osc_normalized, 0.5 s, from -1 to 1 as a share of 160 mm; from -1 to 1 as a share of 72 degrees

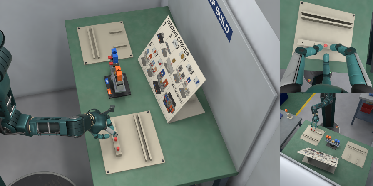R 393 -178 95, 45 -26 -86, -68 -72 -14, 24, tips 0 -21 152, 17 10 153, -17 10 152. Base. Camera -92 -925 1548, 39 46 -80, 78 -63 2

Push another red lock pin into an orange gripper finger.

[0.082, -0.042, -0.170, 0.168, 0.295, 0.000, 0.67, 0.000, 0.000, 0.000, 0.000, 0.000, 0.000, 0.000, 0.000, 0.000, 0.000, 0.000, 0.000]
